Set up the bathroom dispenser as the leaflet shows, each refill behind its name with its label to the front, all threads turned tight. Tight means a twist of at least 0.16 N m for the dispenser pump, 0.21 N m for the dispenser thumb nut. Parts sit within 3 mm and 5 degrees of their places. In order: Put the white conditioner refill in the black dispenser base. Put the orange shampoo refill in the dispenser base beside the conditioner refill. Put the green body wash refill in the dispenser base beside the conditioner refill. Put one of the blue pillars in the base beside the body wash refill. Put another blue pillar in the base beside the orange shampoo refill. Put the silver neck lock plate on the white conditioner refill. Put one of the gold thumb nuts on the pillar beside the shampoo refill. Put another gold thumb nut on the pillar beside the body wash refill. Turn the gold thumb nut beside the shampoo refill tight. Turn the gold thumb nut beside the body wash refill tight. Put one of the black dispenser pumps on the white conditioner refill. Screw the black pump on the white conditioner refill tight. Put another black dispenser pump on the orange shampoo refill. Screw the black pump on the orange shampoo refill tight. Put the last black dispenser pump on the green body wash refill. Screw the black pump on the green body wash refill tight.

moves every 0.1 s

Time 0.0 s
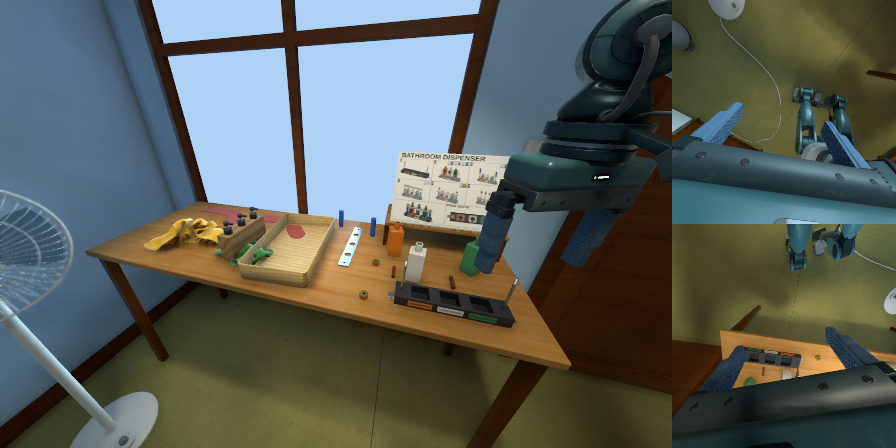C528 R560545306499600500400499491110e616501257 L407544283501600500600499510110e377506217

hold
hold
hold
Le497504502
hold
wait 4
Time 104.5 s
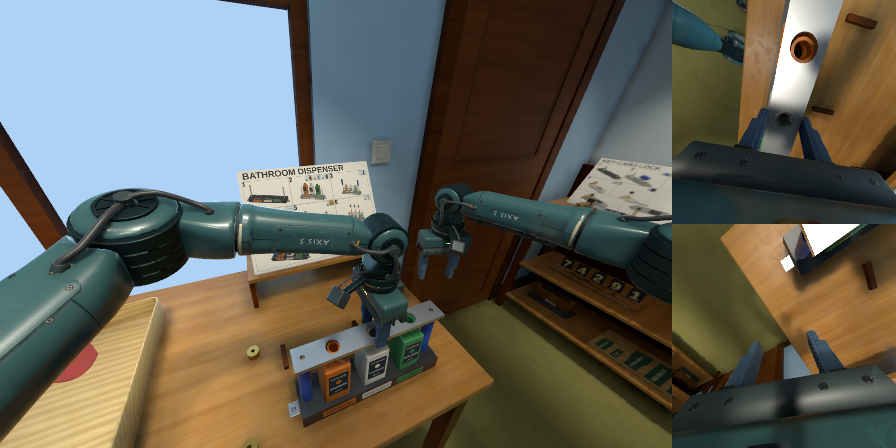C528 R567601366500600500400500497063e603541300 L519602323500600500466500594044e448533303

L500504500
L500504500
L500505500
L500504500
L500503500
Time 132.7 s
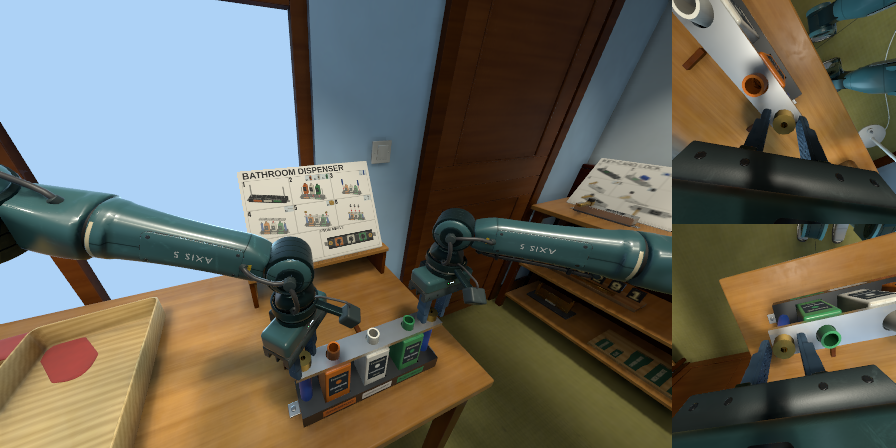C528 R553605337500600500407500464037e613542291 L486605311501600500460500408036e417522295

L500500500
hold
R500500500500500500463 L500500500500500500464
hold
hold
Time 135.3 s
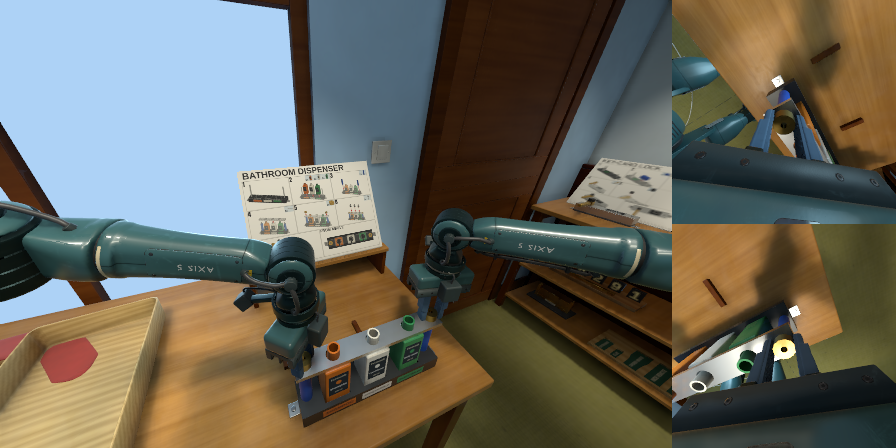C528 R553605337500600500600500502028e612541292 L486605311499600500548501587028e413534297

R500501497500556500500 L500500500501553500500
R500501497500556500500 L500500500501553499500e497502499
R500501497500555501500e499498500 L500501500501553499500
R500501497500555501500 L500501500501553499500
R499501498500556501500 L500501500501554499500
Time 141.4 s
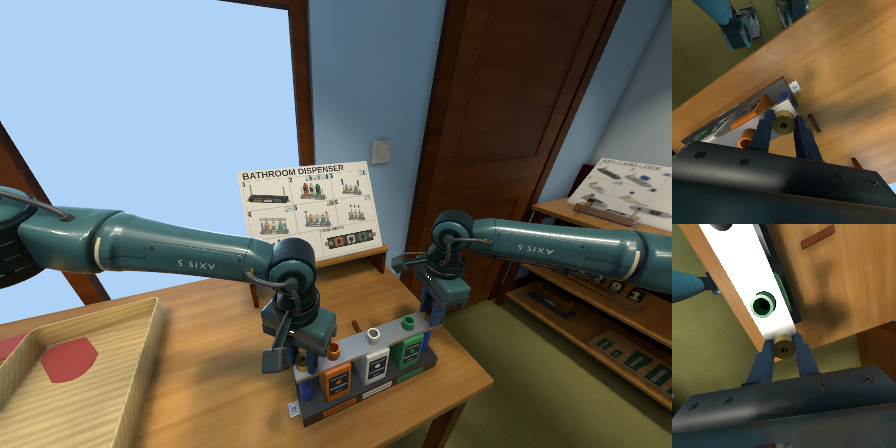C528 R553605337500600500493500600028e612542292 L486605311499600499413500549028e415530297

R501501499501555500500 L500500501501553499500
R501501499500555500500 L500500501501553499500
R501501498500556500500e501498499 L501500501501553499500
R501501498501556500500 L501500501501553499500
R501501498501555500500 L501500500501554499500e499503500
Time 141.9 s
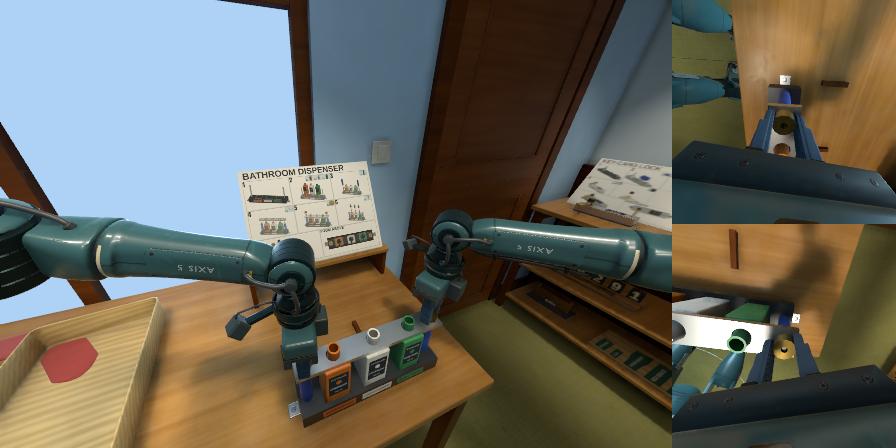C528 R553605337500600500581500559028e612542292 L486606311499600499492501600028e414533297

R501501498500555500500 L501500500501554500500
R501501497500555500500 L501500500501553500500
R501501497500555500500e502497498 L501500500501553499500
R500501497500556500500 L501500500501553499500
R500501497500556500500 L500500500501553500500
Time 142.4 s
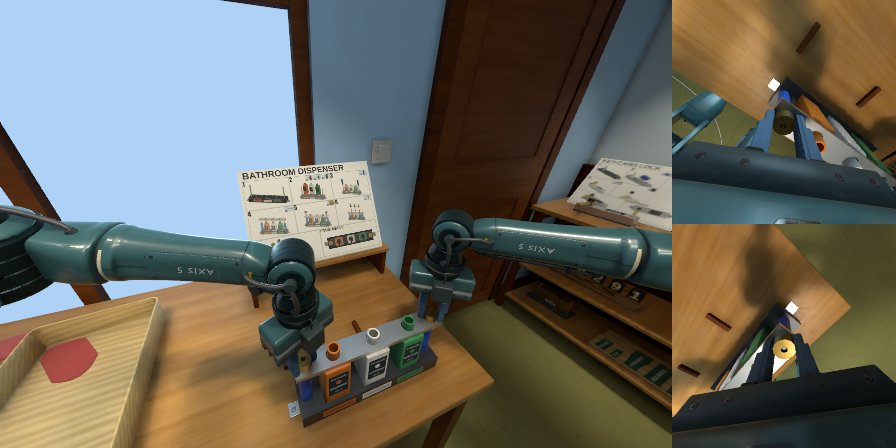C528 R553605337500600500592500462028e612541292 L486606311499600500578500562028e413535297

R500501497500555501500 L500500500501553500500e500501500
R499501497500555501500 L500500499501554499500
R499501497499555501500e501497499 L500500499500554499500
R499501498500555501500 L500500499500553500500
R499501498500555501500 L500501499500553500500
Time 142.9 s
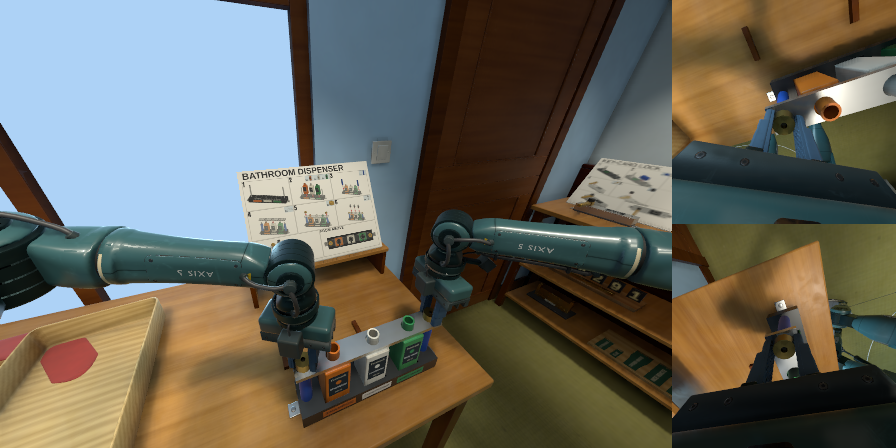C528 R553605337501600500516500401028e612541292 L486606311500600500595500470028e413537298

R499501498500552501500 L499501499501553500500
R499501498500533501500 L499501499501553500500e497501499
R499501499500512501510 L499501499500550500510
R499501499500502501509 L499501499500532500509
hold
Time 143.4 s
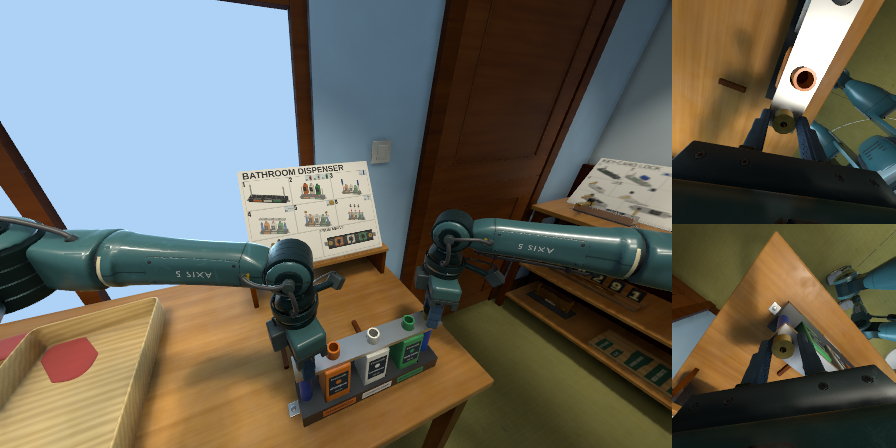C528 R553605337500600499477499403036e612541292 L486605311501600500547500412036e412538298

hold
R500500500500496500500 L500501501500496500500
R500500500500477500500e501497499 L500500501500479500500
R500500500500457500500 L500500501500459500500
R500500500500447500500 L500501500499449500500
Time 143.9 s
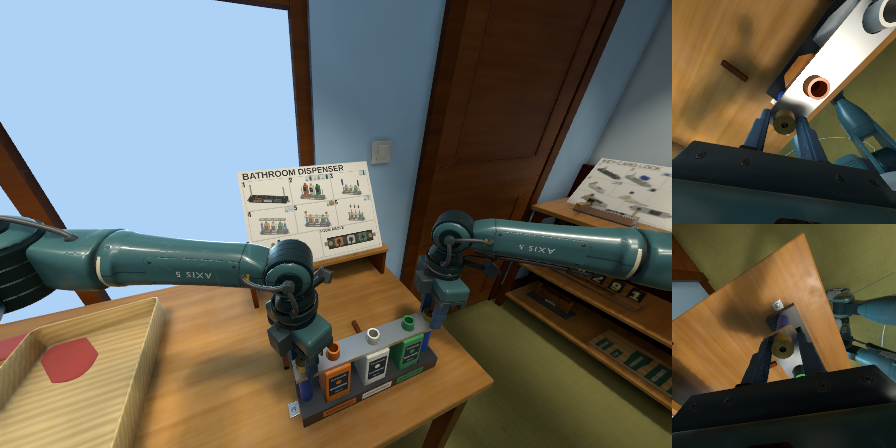C528 R553606337500600499519499402036e612541292 L486606311501600501578500437037e412538298

R500500500500445500500 L500501500499447500500
R500500500500445500500 L500501499499447500500e502495500
R500500500500445500500 L500501499499447500500
R500500500500444500500e500499500 L500501499499447500500
R500500501500444500500 L500500499499447500500
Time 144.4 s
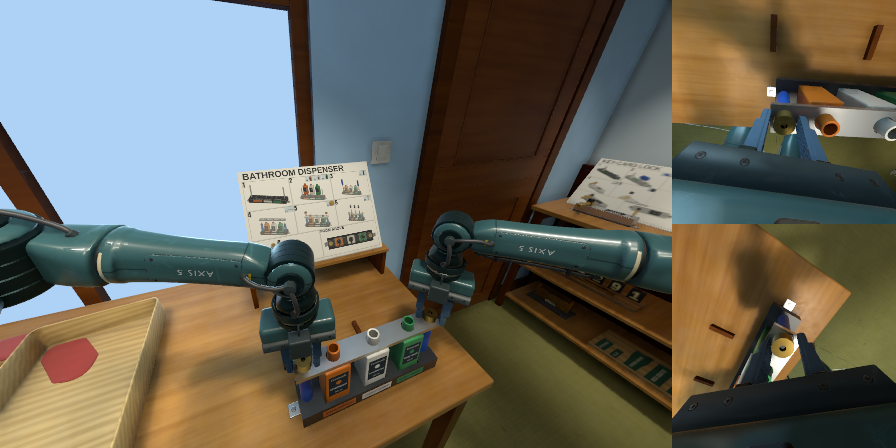C528 R553606337500600499593500464036e612542292 L486606311499600501596500529037e413536298

R500500500500445499500 L500500499499447500500
R500500500500445499500 L500500500499447499500
R500500500500444500500e499498500 L500500500500447500500
R500500500500445500500 L500500500500447500500e501494499
R500500500500445500500 L501500500500447500500
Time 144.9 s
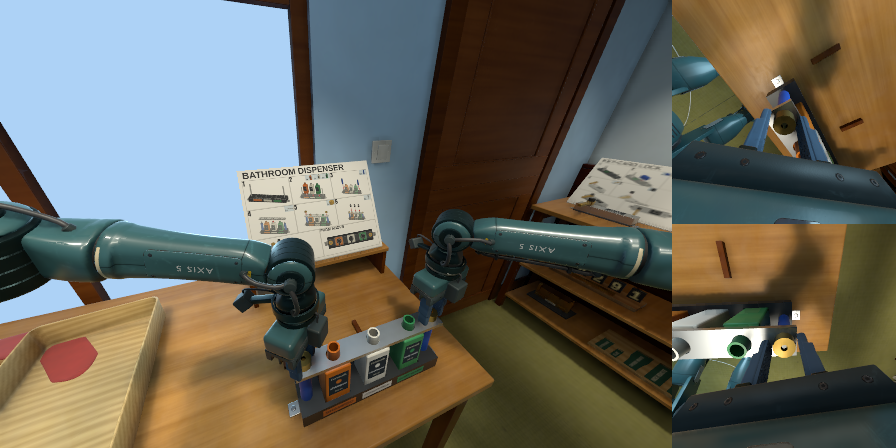C528 R553605337500600500580500560036e612541292 L486605311499600500530500595037e413534297

R500500500500445500500 L500501500499447500500
R500501500500445500500 L500501500499447500500
R500500500500445499500 L500500500499447500500e501494499
R500500500500445499500 L500500500500447500500
R500500500499444500500 L500500500500447500500
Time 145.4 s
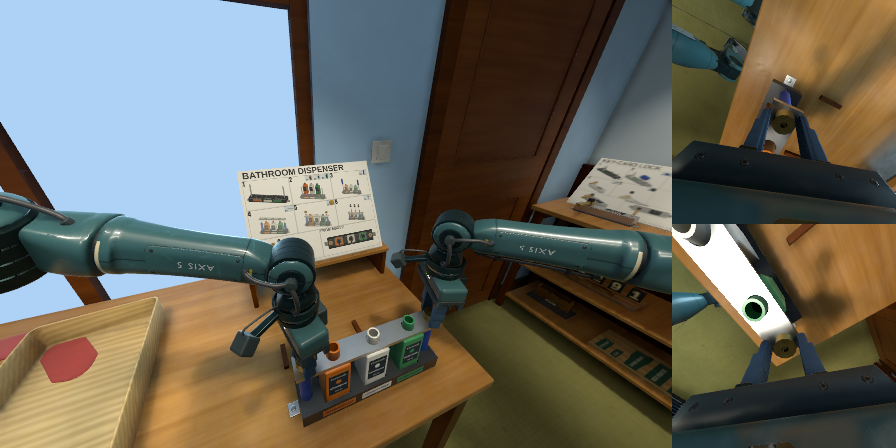C528 R553605337500600500491500600036e612542292 L486605311499600500438500578037e414531297

R500500500499444500500e500499500 L500500499499447500500
R500500500500445500500 L500500500499447500500
R500500500500445500500 L500500500500447500500
R500500500500445499500 L500500500500447500500
R500500500500445499500e500499500 L500500500499448500500e503492499
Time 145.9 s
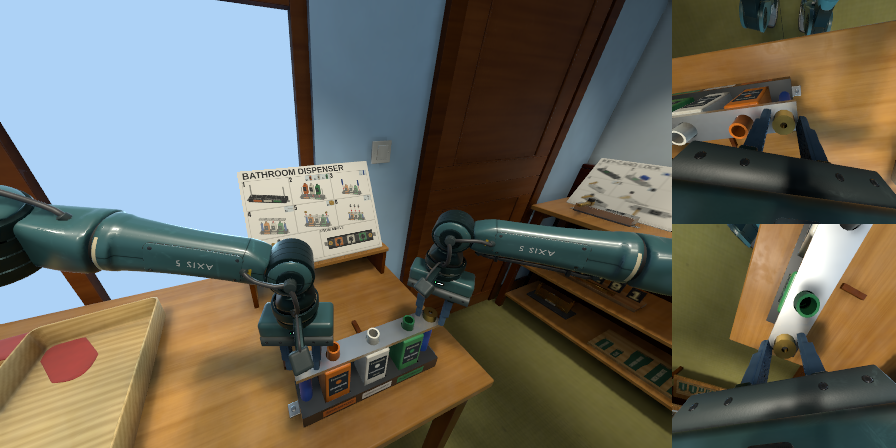C528 R553605337500600500410500545036e612543292 L486606311500600500400500493036e414529297

R500500500500444500500 L500500500499448500500
R500500500500444500500 L501500500499447500500
R500501500500449499500 L501500500500447500500
R500500500500468499500 L500500500500447500500
R500500499499487500500 L500500499499451500500
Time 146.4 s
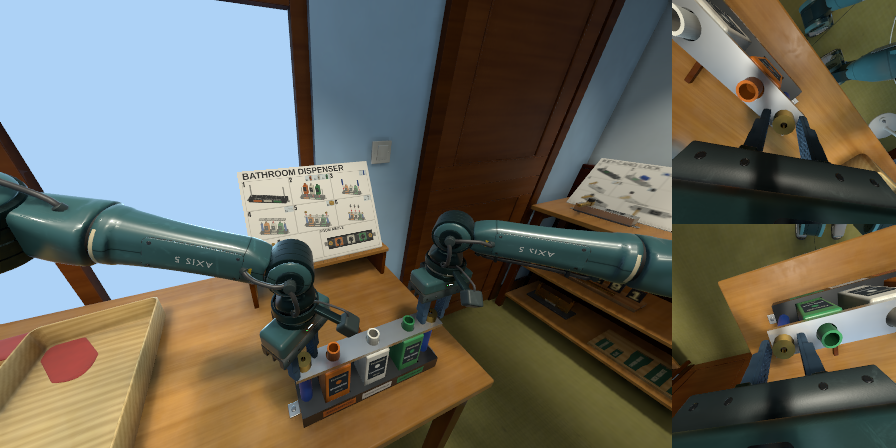C528 R553605337500600500406500467036e613543292 L486606311501600500449500414037e416525296

L500500500499469500500
L500500501500488500500
hold
R500500501500501500464 L500500500500500500463
hold
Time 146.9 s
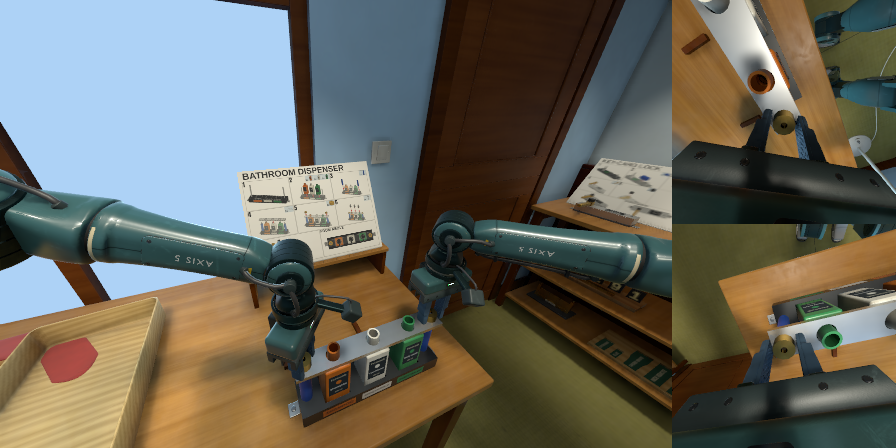C528 R553605337500600500406500467029e613543292 L486606311501600500466500406029e416524296

hold
hold
hold
hold
R500500500501521500500e500496500 L500500500500523500500e500500500
R500500500501543500500 L500500500500545500500
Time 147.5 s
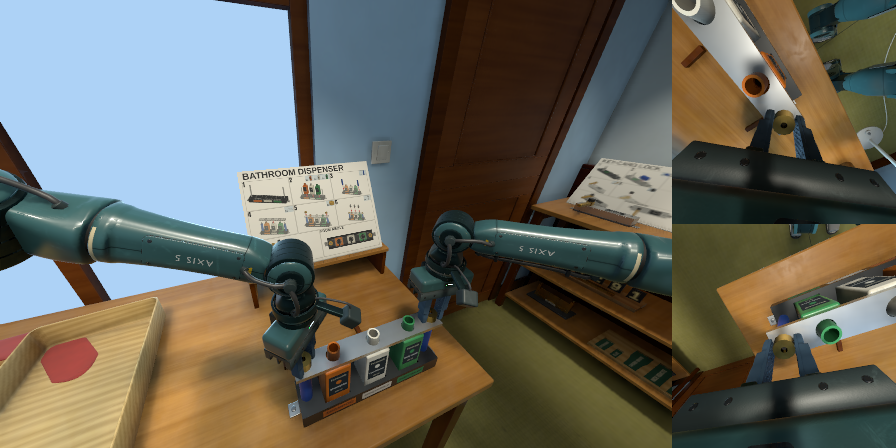C528 R553605337500600500401500487028e613543292 L486606311500600500446500416027e416524296

R500500500500552500500 L500500500501554500500
R500500500500553500500 L500501500501555500500
R500500500500553500500 L500501500501555500500
R500500500500553500500e500498500 L500501500501555500500
R500500500500553501500 L500501501502555499500
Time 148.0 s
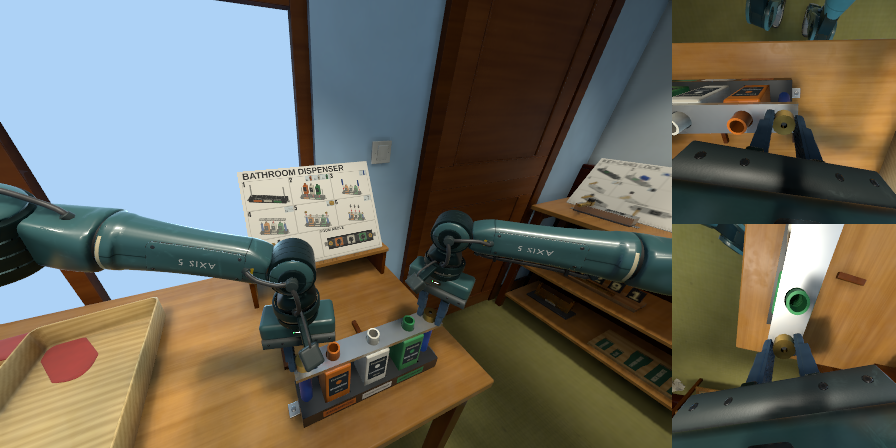C528 R553605337500600500433500574028e612543292 L486606311499600499400499500027e415529297

R501500499501554501500 L500501501502555499500e498504500
R501500499501554500500 L500501501501555499500
R501500499501553500500e501498499 L500501501501556499500
R501500499501553501500 L500501501501556499500
R501501499501554501500 L501501501501555499500
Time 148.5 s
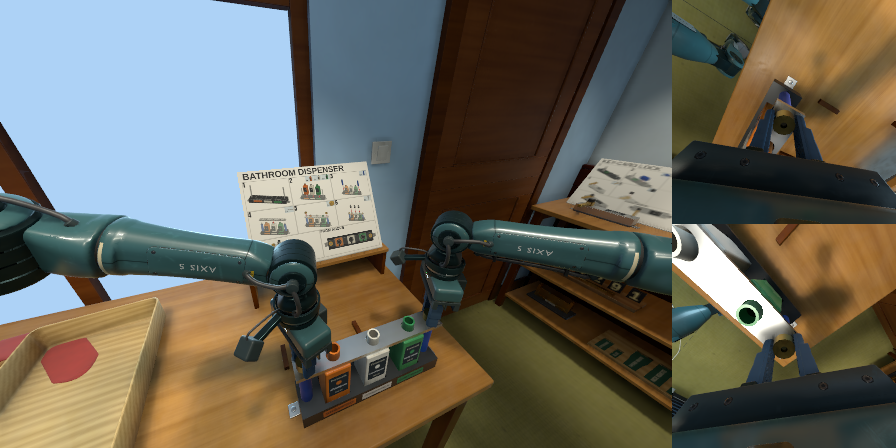C528 R553606337500600500524500597028e612542292 L486606311499600499447500585027e415532297

R501501499500554500500e501499499 L501501500501555499500
R501501499500553500500 L501501500501555499500
R501501498500553500500 L501501500501555499500e499504500
R500501498500553500500 L501501500501555499500
R500501498501553500500e501498499 L501501500500556499500
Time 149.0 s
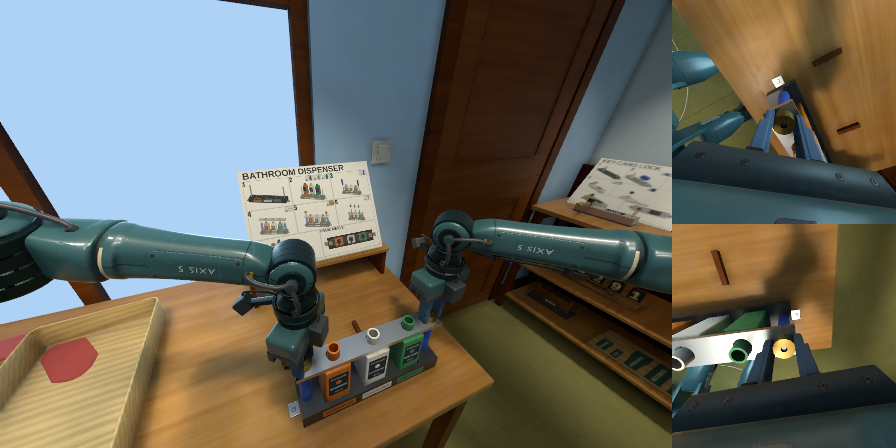C528 R553605337500600500594500534028e612542292 L486606311499600500543500590027e414534298

R500501498500553500500 L501501500500556499500
R500501498500554500500 L501501500501555499500
R500501498500554500500 L501501499501555499500
R500501499500554500500e500497500 L500501500501557499500e498502499
R501501501500553500500 L500501500501556500500
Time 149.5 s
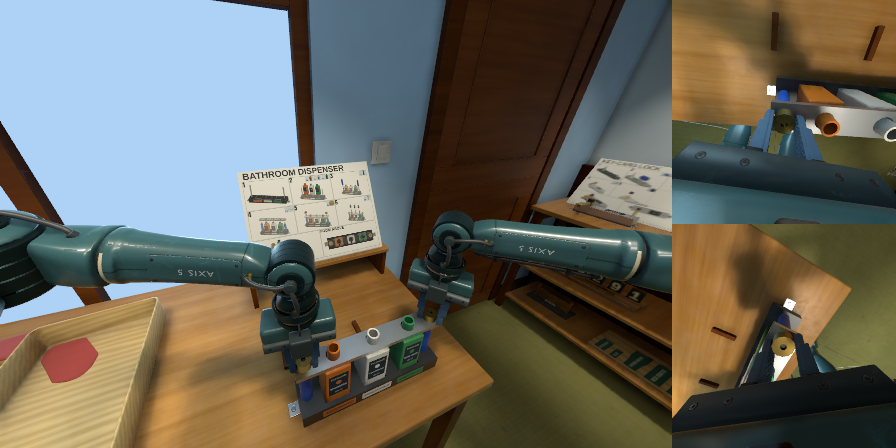C528 R552605337500600500582500442028e612541292 L486606311500600500599500511028e413536298

R501501501500548500500 L500502501501549500500
R502501500500543500500 L500502500500542499500
R501501500500537500500 L500502501500537499500
R501501500500533500500 L500502501501533499500
R501501499500530500500 L500502501501530499500
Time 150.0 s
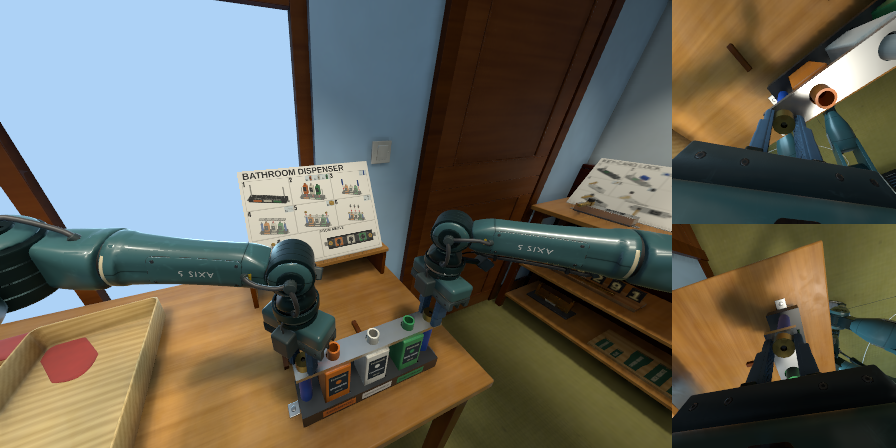C528 R553605337500600500526500403028e612541292 L486606311500600500584500445028e413538298

R501501499500527500500e501497499 L500502500500528499500e498500499
R501501499500525500500 L500502501500525499500
R501501499500521500500 L501502501501520499500
R501501499500512500500 L501502501500512499500
L501502501500505500500
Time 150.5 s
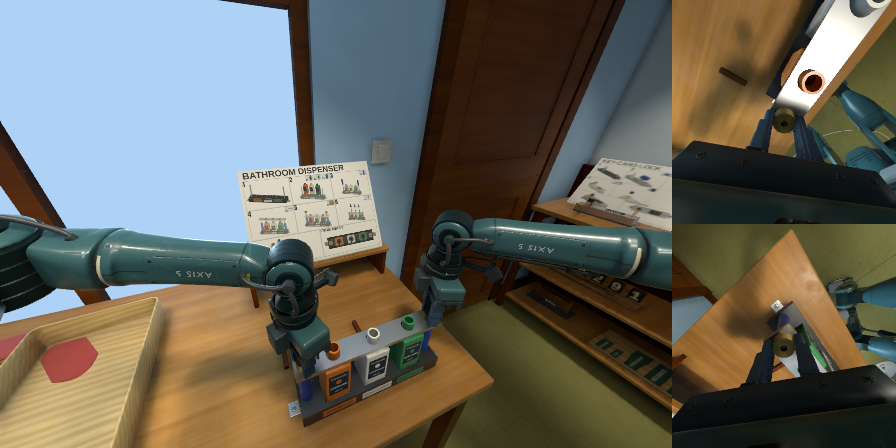C528 R553605337500600500493500400028e612541292 L486606311500600500561500421028e412538298

R501501499500501500500
hold
R501501499500501500500 L501502501500501499500
R501501499500507500500 L501502501500507499500
R501501498500513500500 L501502501500513499500
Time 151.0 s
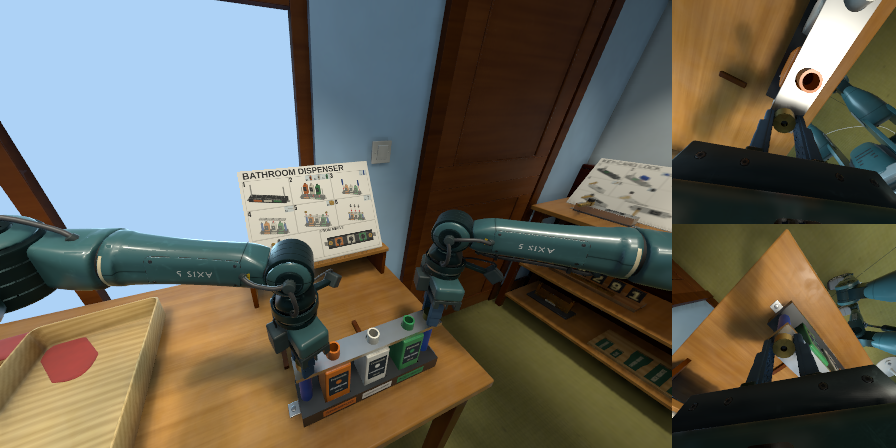C528 R553605337500600500485500401028e612541292 L486606311500600500555500416028e412538298

R500501498500511500500 L501502501500511499500
hold
hold
R500500500 L500500500500500500500
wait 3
R500500500500500500512 L500500500500500500512
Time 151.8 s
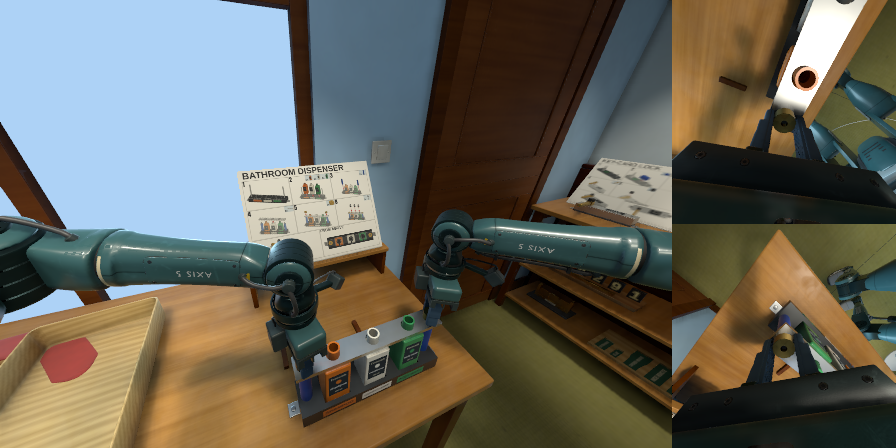C528 R553605337500600500479500402028e612541292 L486605311500600500550500413027e412538298

hold
hold
hold
hold
hold
R500491499 L501488500500501499500
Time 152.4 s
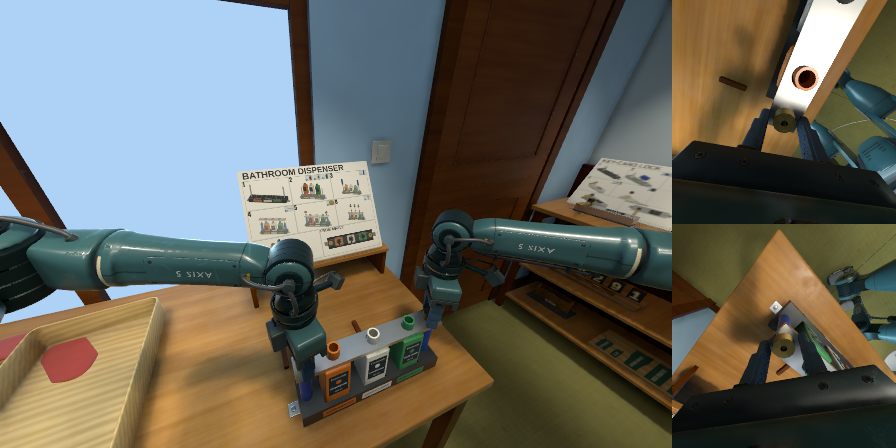C528 R553605337500600500479500402040e612541292 L486606311500600500550500413039e412538298

R500481501 L502475500
R499476513 L501462498
R497477526 L501454496
R496478533 L500450494
R496479533 L501450491
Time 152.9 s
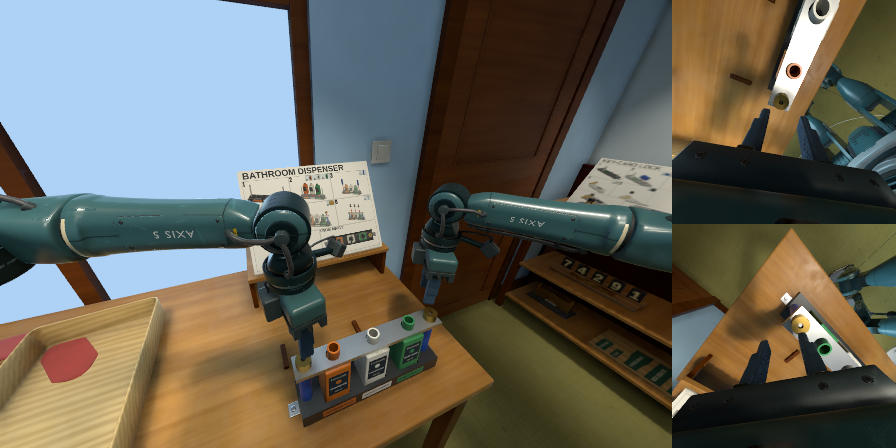C528 R552594346500600500479500402040e608537295 L486585309501600500549500413039e411529295

R497484525 L501451488500501500500e501472491
R498489517 L502452487
R500495508 L502452486
R500498503 L502452485
L502452485
